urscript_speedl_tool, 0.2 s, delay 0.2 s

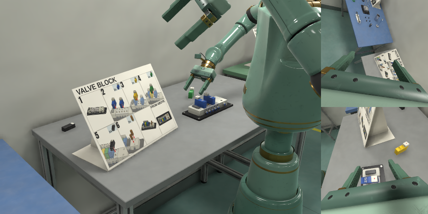R 155 505 1426, -52 65 -55, -73 0 68, 78. L 31 114 727, -71 69 9, -22 -34 91, 110. Base. Camera 624, 0 38 92, 100 0 0

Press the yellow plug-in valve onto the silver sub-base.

speedl(in_tool([0.059, 0.205, 0.105, 0.32, -0.12, -0.30]), a=5) # right
rq_move(73) # right
speedl(in_tool([0.000, 0.000, 0.000, 0.00, 0.00, 0.00]), a=5) # left
rq_move(0) # left
set_base([0.000, 0.000, 0.00])
